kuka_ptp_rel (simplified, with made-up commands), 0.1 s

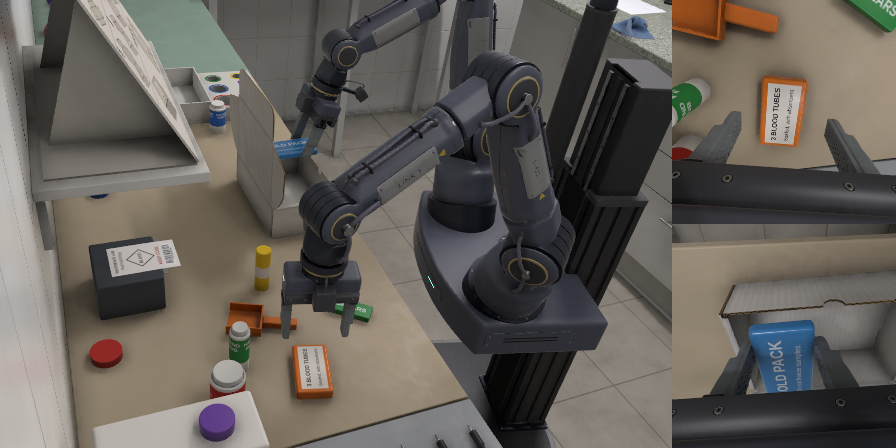R joints -33 8 -29 114 -17 44 -5, 437 -212 113, 30 9 -95, -29 96 0, 57. L joints -33 32 -59 92 9 63 66, 468 325 87, 0 1 -100, -100 0 0, 82. Torso joints 399. Base. Camera 618 1041 826, -18 -79 -59, -98 14 11

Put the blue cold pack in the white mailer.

R: PTP_REL {A1 0.76, A2 1.90, A3 0.18, A4 -1.07, A5 1.19, A6 -0.84, A7 -0.92}
R: GRIP(50.6)
L: PTP_REL {A1 0.07, A2 0.06, A3 0.04, A4 -0.06, A5 0.04, A6 0.02, A7 -0.03}
